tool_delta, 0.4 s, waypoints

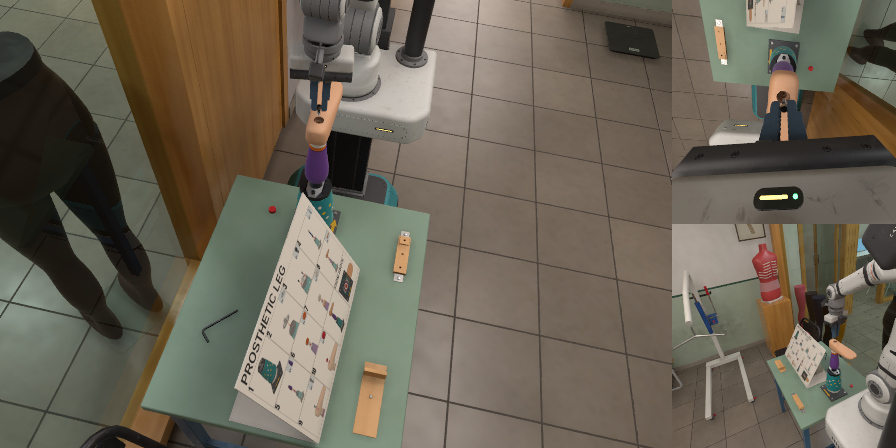R 11 673 741, -1 100 0, -100 -1 2, 8. Base. Camera 1105, 5 82 56, 100 -6 0

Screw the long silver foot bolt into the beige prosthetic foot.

R500500506500500500492 B500500500
